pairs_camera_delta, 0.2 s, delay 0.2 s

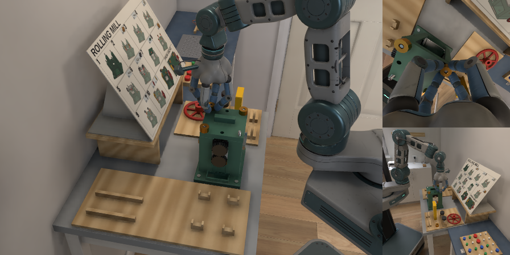R 56 -69 1149, 0 77 63, 38 -58 72, 21, tips 0 -20 157, 20 0 157, 0 20 158, -20 0 157. Base. Camera 849, 0 -77 -63

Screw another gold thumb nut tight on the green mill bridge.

position x=+1 y=+0 z=+0 rotation rx=-0.2 ry=+43.4 rz=+35.6 grip=-15 thumb thumb_x=+0 thumb_y=+2 thumb_z=-1 index index_x=-4 index_y=+0 index_z=-2 middle middle_x=+0 middle_y=-4 middle_z=-2 ring ring_x=+4 ring_y=+0 ring_z=-2 | base forward=+0 left=+0 turn_left=+0.0
